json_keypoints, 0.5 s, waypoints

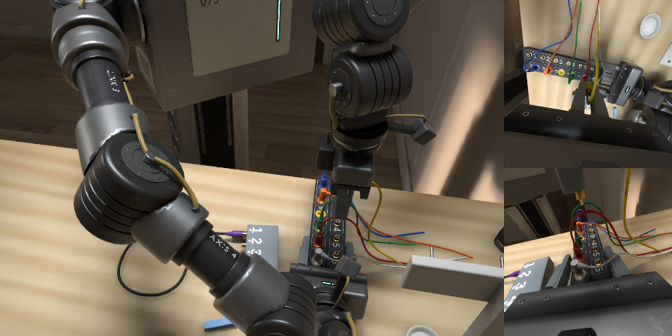R 499 -29 34, -77 60 -24, 61 79 1, 60. L 501 -20 139, 1 0 -100, 79 -61 0, 11. Base. Camera 798 -320 586, -65 33 -68, 46 89 0
{"right": {"points": [591.2, -100.6, 62.7, 474.8, -60.5, 33.8, 523.6, 2.5, 34.6]}, "left": {"points": [500.0, -20.3, 258.8, 512.8, -29.6, 138.8, 488.6, -10.8, 138.7]}, "base": [0.0, 0.0, 0.000]}

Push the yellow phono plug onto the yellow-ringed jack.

{"right": {"points": [591.4, -100.5, 59.6, 477.9, -56.6, 31.0, 520.8, -1.4, 31.0]}, "left": {"points": [428.6, 5.1, 235.5, 436.5, -0.9, 115.5, 420.7, 11.4, 115.5]}}
